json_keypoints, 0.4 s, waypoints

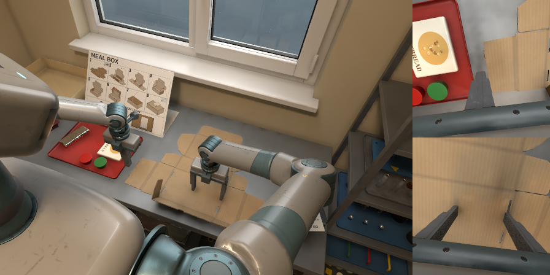R 561 -92 15, 1 0 -100, 0 -100 0, 105. L 546 246 47, 0 0 -100, 0 -100 0, 0. Base. Camera -12 -248 968, 65 20 -73, 35 -94 5
{"right": {"points": [560.5, -91.6, 134.8, 561.1, -29.4, 14.8, 561.7, -154.1, 14.9]}, "left": {"points": [545.4, 246.6, 166.7, 545.9, 236.4, 46.7, 545.9, 256.4, 46.7]}, "base": [0.0, 0.0, 0.000]}

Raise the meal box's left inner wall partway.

{"right": {"points": [558.1, -91.6, 123.9, 557.7, -29.2, 3.9, 559.2, -154.3, 4.0]}, "left": {"points": [545.2, 251.4, 163.4, 545.9, 241.6, 43.4, 546.0, 261.6, 43.5]}}
